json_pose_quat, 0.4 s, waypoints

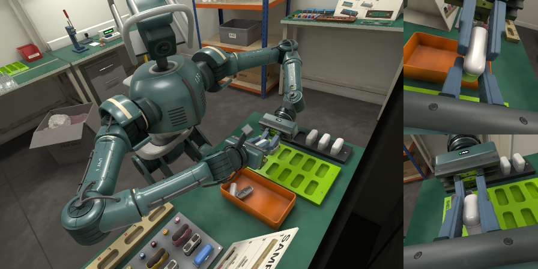R 394 29 153, 0 94 -34, 100 0 0, 21. L 394 35 117, 0 -95 -31, -100 0 0, 22. Base. Camera 667 -430 643, -59 50 -63, 73 67 -15
{"right": {"position": [0.394, 0.029, 0.153], "rotation": [0.405, -0.581, -0.578, -0.405], "gripper": 0.021}, "left": {"position": [0.394, 0.035, 0.117], "rotation": [0.415, 0.573, -0.573, 0.413], "gripper": 0.022}, "base": [0.000, 0.000, 0.000]}

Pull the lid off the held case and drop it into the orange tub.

{"right": {"position": [0.394, 0.031, 0.161], "rotation": [0.403, -0.581, -0.578, -0.406], "gripper": 0.000}, "left": {"position": [0.393, 0.034, 0.117], "rotation": [0.416, 0.572, -0.574, 0.412], "gripper": 0.000}}
